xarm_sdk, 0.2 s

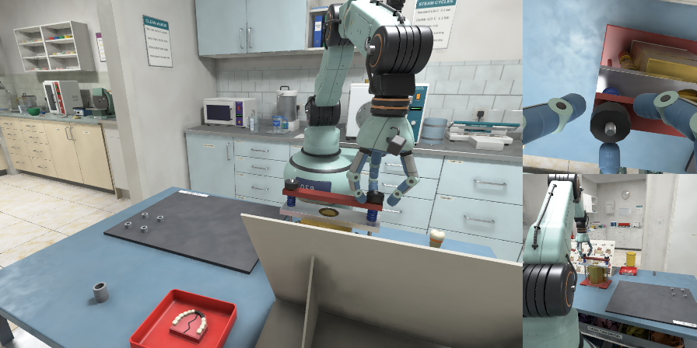R 555 229 1060, 0 0 -100, -33 -94 0, 43, tips 0 -30 146, 26 15 146, -26 15 146. Base. Camera 1071 222 1262, -86 -39 -32, -41 91 0
arm.set_servo_cartesian([554.5, 229.0, 1060.0, 179.8, -0.1, -19.5])
arm.set_gripper_position(259)
arm.move_thumb(0.0, -29.8, 146.5)
arm.move_index(25.5, 14.8, 146.2)
arm.move_middle(-25.8, 14.5, 146.3)
base.move(0.0, 0.0, 0.0)

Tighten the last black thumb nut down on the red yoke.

arm.set_servo_cartesian([554.4, 228.9, 1059.9, 179.8, -0.1, 3.4])
arm.set_gripper_position(207)
arm.move_thumb(0.0, -23.9, 145.0)
arm.move_index(18.8, 11.1, 144.3)
arm.move_middle(-19.0, 10.9, 144.3)
base.move(0.1, 0.0, 0.0)
